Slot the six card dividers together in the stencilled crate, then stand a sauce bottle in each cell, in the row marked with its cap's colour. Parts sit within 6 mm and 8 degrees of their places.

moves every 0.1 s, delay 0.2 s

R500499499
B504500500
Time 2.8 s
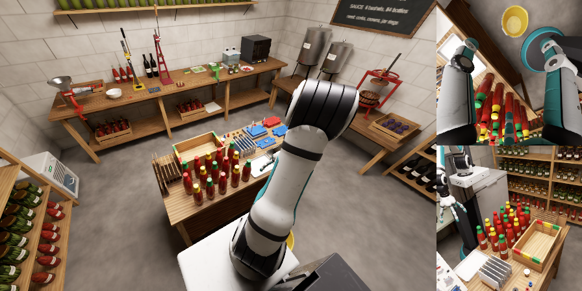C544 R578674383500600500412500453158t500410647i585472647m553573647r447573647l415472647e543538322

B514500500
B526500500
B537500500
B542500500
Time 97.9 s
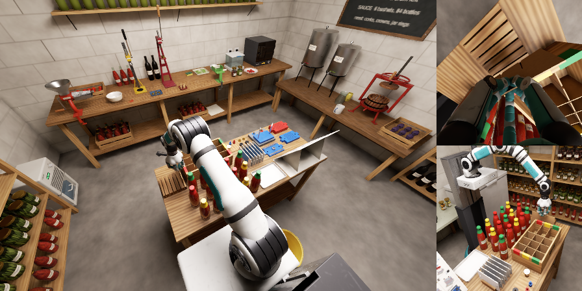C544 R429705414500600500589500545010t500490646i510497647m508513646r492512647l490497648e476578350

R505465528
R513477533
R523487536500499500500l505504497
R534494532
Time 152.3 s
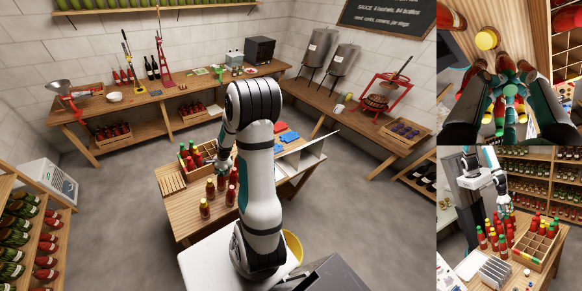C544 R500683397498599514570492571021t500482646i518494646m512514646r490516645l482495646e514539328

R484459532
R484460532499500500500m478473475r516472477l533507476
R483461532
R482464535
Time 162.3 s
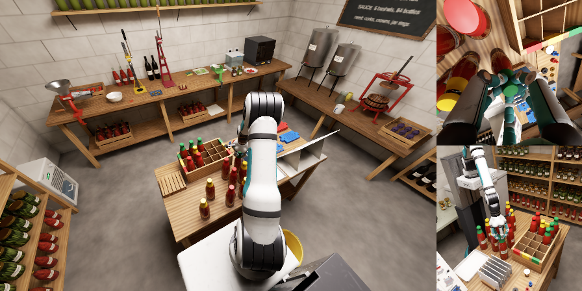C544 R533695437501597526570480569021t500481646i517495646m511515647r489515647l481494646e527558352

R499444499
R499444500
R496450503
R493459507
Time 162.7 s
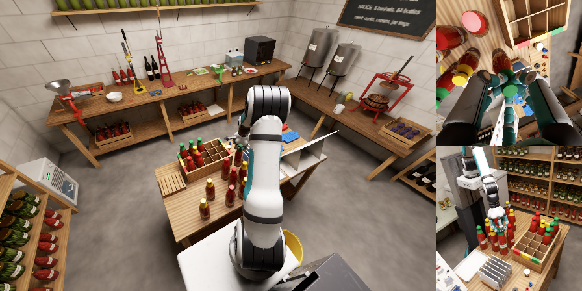C544 R532677437501596527570480569020t500481646i517494646m510514646r489514646l481494647e526549344

R486473515
R478483524499500500500
R470491532
R466495537499500500500
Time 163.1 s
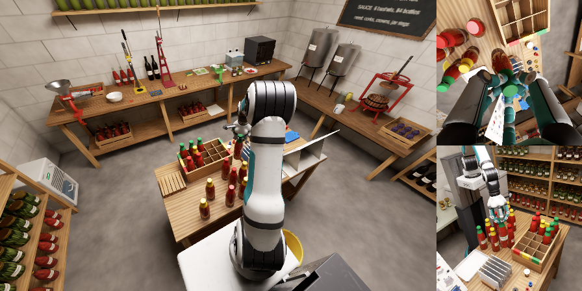C544 R529661441502596526570480569021t500481646i517494646m510515646r489514646l481494647e525545339

R465496538
R465496538500500500500i468510475m480472474r521472474l534512473
R465495538500500500500
R465495539
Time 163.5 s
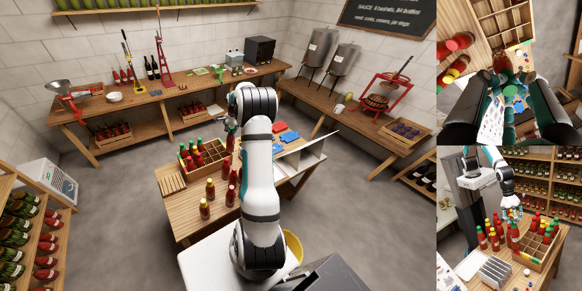C544 R514659458502597524570482569020t500481646i517495646m510514646r489514646l481494647e518557351

R467495536500500501500
R470495533
R476495527
R482495520
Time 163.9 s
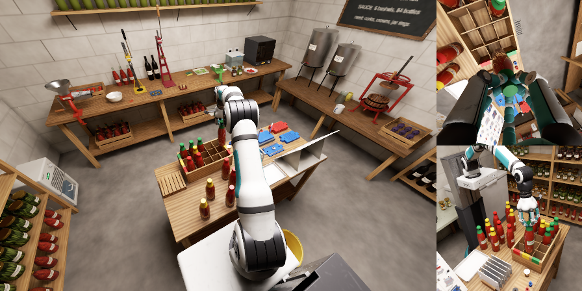C544 R499659474502597522570483570020t500481646i517494646m511514646r489515646l481494646e512575363

R490495511500500500500
R496495503
hold
hold
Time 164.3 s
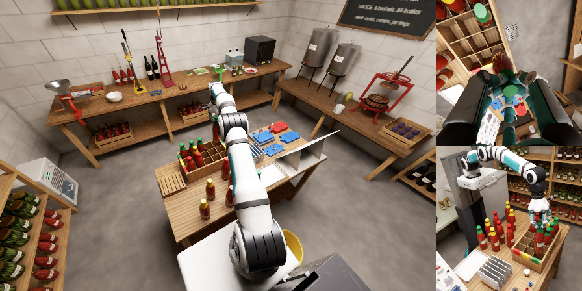C544 R493658482502598522570483570020t500481646i517494646m510514646r489515646l481494647e509587367

hold
hold
hold
hold
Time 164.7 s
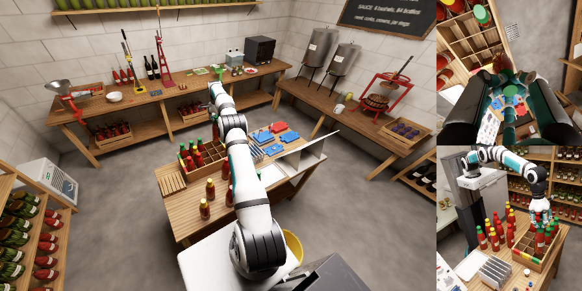C544 R493658482501598522570483570020t500481646i517494646m511514646r489515646l481494646e509587367

R501497497
hold
hold
hold
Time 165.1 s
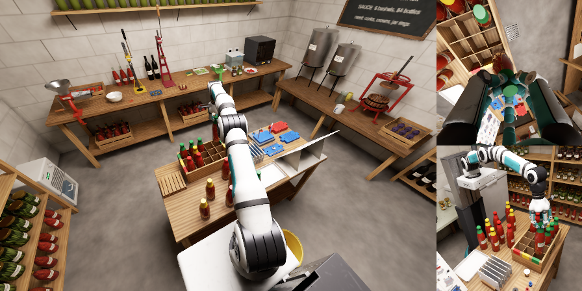C544 R493658482501598522570483570020t500481646i517494646m511514646r489515646l481494646e509586367

R500507499
R501518500
R501527500
R501531499
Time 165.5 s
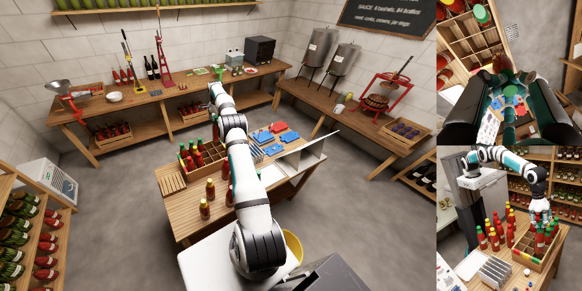C544 R493659482501597522570483570020t500481646i517494646m511514646r489515646l481494646e509587368

R500537498i468509475m480472475r520472474l535511473
R500541498
R500539498
R500533498
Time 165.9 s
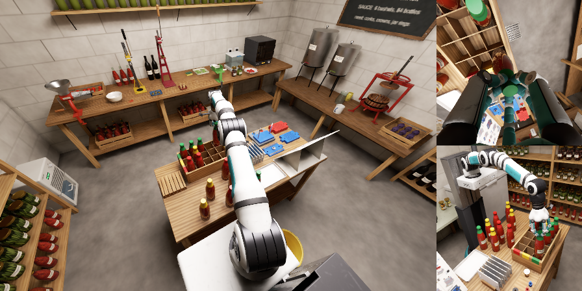C544 R493674482502598522570483570020t500481646i517494646m511514646r489515646l481494647e509593369

R500525498
R500519498500500501500t500520488i474507482m485478482r516477482l528509481
R501511498t500507497i491503495m494492495r506492495l510503495
R501505498t500499500i500500501m500500501r500500501l499500500
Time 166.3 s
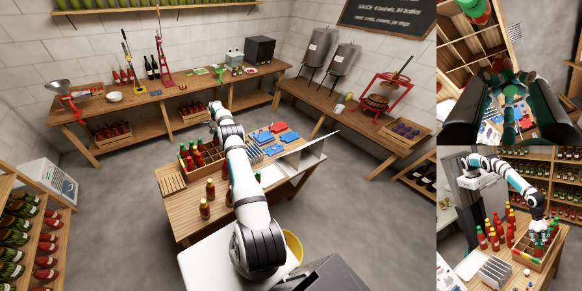C544 R493690482502598522570483570020t500481646i517494646m511514646r489515646l481494647e508602371

Ri501500500m500501500r500501500
Rt500500499r500500499
Rt500500499i500500499m500500499r500500499l500500499
Rt500498499i502499499m501502499r498502499l498499499
